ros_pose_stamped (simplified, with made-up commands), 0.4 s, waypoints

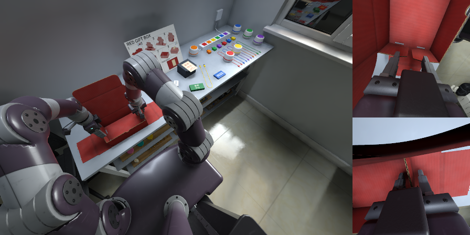R 487 -132 33, 23 -1 -97, -3 -100 1, 36. L 470 110 92, -2 0 -100, -100 3 2, 59. Base. Camera -8 -43 710, 39 -32 -86, -63 -78 0
right_pose: {position: {x: 0.4866, y: -0.1319, z: 0.0330}, orientation: {x: 0.993, y: -0.014, z: 0.115, w: 0.004}}
right_gripper: {position: 0.0357}
left_pose: {position: {x: 0.4696, y: 0.1103, z: 0.0919}, orientation: {x: 0.697, y: -0.717, z: -0.007, w: 0.007}}
left_gripper: {position: 0.0593}
base: {forward: 0.0000, left: 0.0000, turn_left: 0.000}

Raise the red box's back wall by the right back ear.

right_pose: {position: {x: 0.4695, y: -0.1325, z: 0.0534}, orientation: {x: 0.998, y: -0.015, z: 0.057, w: 0.002}}
right_gripper: {position: 0.0326}
left_pose: {position: {x: 0.4673, y: 0.1111, z: 0.0781}, orientation: {x: 0.697, y: -0.716, z: -0.007, w: 0.012}}
left_gripper: {position: 0.0568}
base: {forward: 0.0001, left: 0.0004, turn_left: 0.000}
